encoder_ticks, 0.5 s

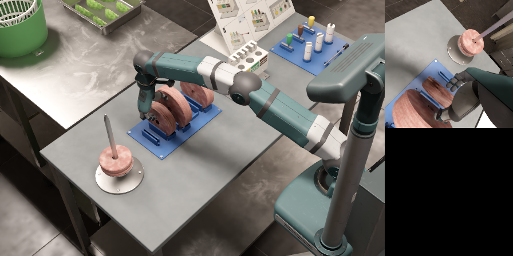R joints -19 60 44 72 -76, 693 186 135, 10 -58 -81, -3 81 -59, 60, tips 15 9 125, 21 84 125, 4 84 125. Torso joints 680. Base. Camera -429 904 1535, 52 -40 -75, -65 -76 -4
1833,2732,2546,2871,1184,60,15,9,125,21,84,125,4,84,125,680,0,0,2048

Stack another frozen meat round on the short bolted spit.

1825,2751,2568,2824,1186,60,15,9,125,21,84,125,4,85,125,680,0,0,2048
